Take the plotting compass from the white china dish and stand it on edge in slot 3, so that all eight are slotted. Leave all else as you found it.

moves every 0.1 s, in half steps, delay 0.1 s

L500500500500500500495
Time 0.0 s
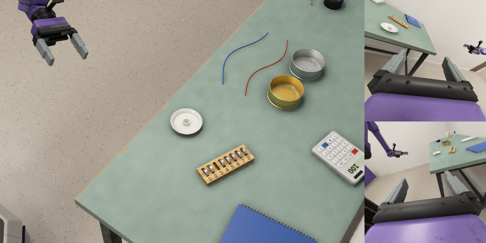C554 R404745329551511585585512448094e304696285 L433748481555518418425466443094e396663488

L514500497503494503500e509496486
L536502488507486506493e521490461
L563504479511476511500e536484428
L583506471514468514493e544484401
L595508469517462517500e540482385
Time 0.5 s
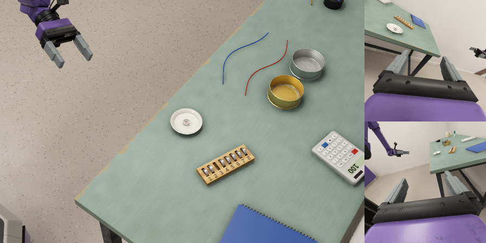C554 R404745329551511585585512448094e304696285 L439748479561524424432466435076e399662483

L599508467517460517493e528480381
L599510467518458519500e515482382
L599512467518458519494e507486381
L599514467518458519500e503494378
L599516467517458517493e501502377
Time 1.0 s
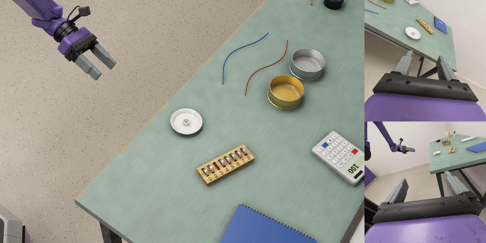C554 R404745329551511585585512448094e304696285 L460750472575541448458468415063e404658459

L600518469517458517500e498512376
L600520469520458518494e497524374
L601522468520458518500e496534377
L601526466520458518494e498544382
L600530465517458517500e501554394
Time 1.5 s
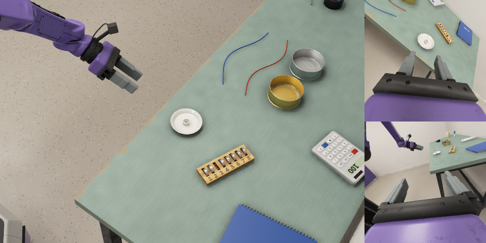C554 R404745329551511585585512448094e304696285 L482755465580556478489477403044e405661434

L599532467517456517495
L594536467517458517500
L591538470517462517496
L584542473517466515500
L577542476516468513497
